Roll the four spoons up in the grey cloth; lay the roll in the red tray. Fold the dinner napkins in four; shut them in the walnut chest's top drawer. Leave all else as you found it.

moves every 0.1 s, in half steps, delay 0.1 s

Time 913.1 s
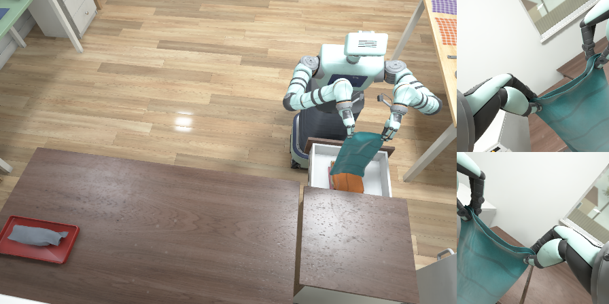C558 R616785443521591464488466407000t512531605i514542605m505540606e562804510 L649784438470591471512534593000t512468605i516457605m503459605e721796493

B499513500
B500509500
hold
hold
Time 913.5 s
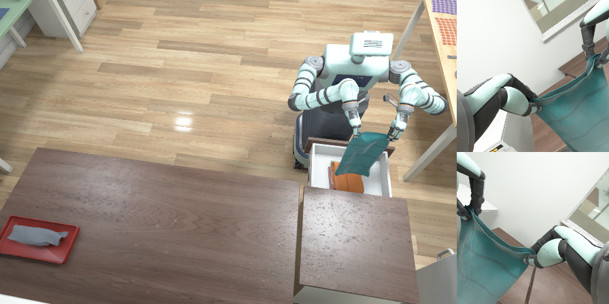C558 R621784442521591464488465407000t512531605i514542605m505540606e568804509 L655784438470591471512534593000t512468605i516457605m503459605e727796492

hold
hold
hold
hold
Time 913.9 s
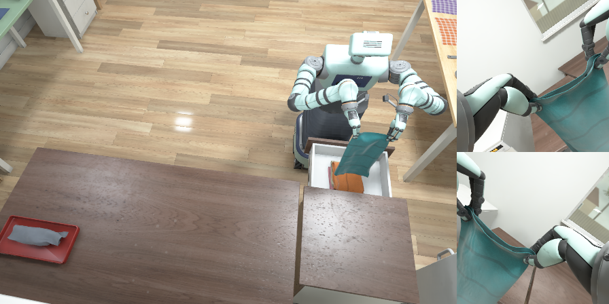C558 R620784442522591464488466407000t512531605i514542605m505540606e568804509 L654784438471591471512534593000t512468605i516457605m503459605e727796492

hold
hold
hold
hold
